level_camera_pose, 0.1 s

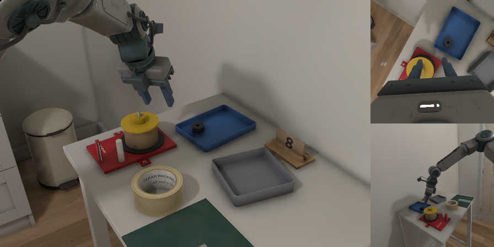R -85 478 883, 20 93 30, 92 -7 -39, 50. Base. Camera 1457, -2 53 85, 100 4 0
R479619471520593530592493461050 B500500500

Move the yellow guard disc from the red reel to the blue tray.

R473617469527590535585495448050
